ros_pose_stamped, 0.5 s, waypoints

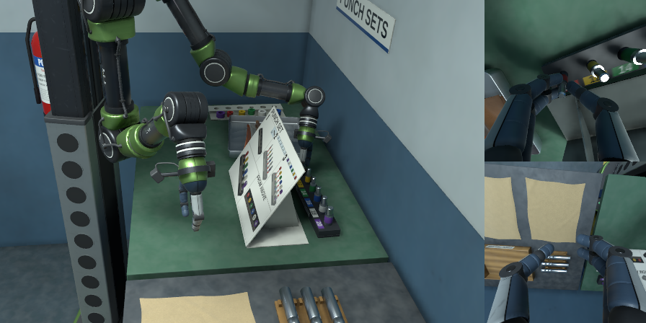R 307 -478 1138, 0 0 -100, -37 93 0, 34, tips 0 -26 146, 12 25 147, -12 25 147. L 588 179 894, 3 3 -100, -20 -98 -3, 4, tips 0 10 145, 12 -12 146, -12 -9 146. Base. Camera 453 -1310 1798, -5 85 -52, 100 8 4
right_pose: {position: {x: 0.3068, y: -0.4784, z: 1.1375}, orientation: {x: 0.189, y: -0.982, z: 0.001, w: 0.001}}
right_gripper: {position: 0.0340}
right_thumb: {thumb_x: 0.0000, thumb_y: -0.0260, thumb_z: 0.1455}
right_index: {index_x: 0.0115, index_y: 0.0250, index_z: 0.1466}
right_middle: {middle_x: -0.0115, middle_y: 0.0253, middle_z: 0.1465}
left_pose: {position: {x: 0.5879, y: 0.1786, z: 0.8944}, orientation: {x: -0.995, y: 0.103, z: -0.011, w: 0.016}}
left_gripper: {position: 0.0037}
left_thumb: {thumb_x: 0.0000, thumb_y: 0.0100, thumb_z: 0.1452}
left_index: {index_x: 0.0115, index_y: -0.0122, index_z: 0.1459}
left_middle: {middle_x: -0.0115, middle_y: -0.0094, middle_z: 0.1456}
base: {forward: 0.0000, left: 0.0000, turn_left: 0.000}

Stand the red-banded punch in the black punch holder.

right_pose: {position: {x: 0.3067, y: -0.4783, z: 1.1376}, orientation: {x: 0.189, y: -0.982, z: 0.001, w: 0.002}}
right_gripper: {position: 0.0343}
right_thumb: {thumb_x: 0.0000, thumb_y: -0.0262, thumb_z: 0.1458}
right_index: {index_x: 0.0115, index_y: 0.0253, index_z: 0.1468}
right_middle: {middle_x: -0.0115, middle_y: 0.0256, middle_z: 0.1467}
left_pose: {position: {x: 0.5882, y: 0.1792, z: 0.8856}, orientation: {x: -0.994, y: 0.103, z: -0.012, w: 0.016}}
left_gripper: {position: 0.0000}
left_thumb: {thumb_x: 0.0000, thumb_y: -0.0014, thumb_z: 0.1406}
left_index: {index_x: 0.0115, index_y: 0.0025, index_z: 0.1392}
left_middle: {middle_x: -0.0115, middle_y: -0.0021, middle_z: 0.1425}
base: {forward: -0.0001, left: 0.0001, turn_left: 0.000}
